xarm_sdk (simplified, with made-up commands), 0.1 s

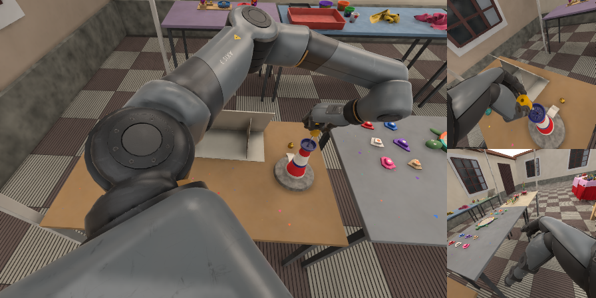R 422 -349 373, 47 58 -67, 81 -59 6, 96, tips 17 -13 122, 29 106 124, 6 107 125, -18 107 121. L 599 277 308, 21 11 -97, 43 -90 -1, 22, tips 16 -26 123, 25 -64 124, 6 -64 124, -14 -43 56. Base. Head 56 52. Camera 92 63 778, 34 51 -79, 83 -55 0
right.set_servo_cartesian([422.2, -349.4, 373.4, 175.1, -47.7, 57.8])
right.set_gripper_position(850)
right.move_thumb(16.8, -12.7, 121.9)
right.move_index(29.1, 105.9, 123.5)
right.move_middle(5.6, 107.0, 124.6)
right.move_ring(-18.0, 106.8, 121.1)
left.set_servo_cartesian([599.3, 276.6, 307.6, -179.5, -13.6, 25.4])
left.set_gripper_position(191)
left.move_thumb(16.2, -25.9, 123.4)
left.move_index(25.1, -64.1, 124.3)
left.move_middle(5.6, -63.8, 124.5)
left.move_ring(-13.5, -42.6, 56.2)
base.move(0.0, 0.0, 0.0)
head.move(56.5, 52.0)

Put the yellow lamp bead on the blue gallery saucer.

right.set_servo_cartesian([422.1, -349.4, 373.4, 175.1, -47.7, 57.8])
left.set_servo_cartesian([606.6, 280.2, 299.5, -179.5, -13.6, 25.4])
left.set_gripper_position(59)
left.move_thumb(17.8, -43.7, 118.5)
left.move_index(24.1, -55.3, 121.7)
left.move_middle(5.6, -55.8, 121.5)
left.move_ring(-13.4, -42.6, 56.1)
